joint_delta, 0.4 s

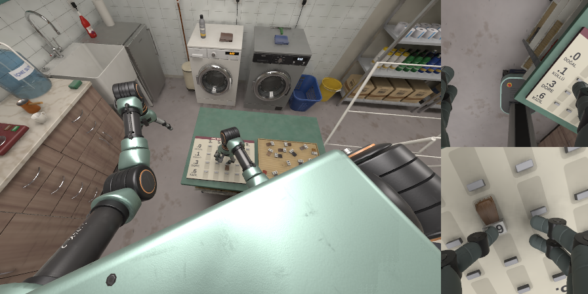R joints 3 -3 86 3 -91 -43, 431 -190 51, -2 12 -99, 73 68 6, 35, tips 0 -27 147, 12 26 147, -12 24 146. L joints 44 -17 60 -12 -105 99, 616 92 251, 0 0 -100, 0 -100 0, 126, tips 0 75 145, 12 -74 147, -12 -74 147. Torso joints 944. Base. Head -24 60. Camera 115 -27 829, 45 -20 -87, -41 -91 0

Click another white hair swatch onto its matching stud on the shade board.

R443597593571466633501t500500499i500500500m500500500 L497498506498498499500 B500500500
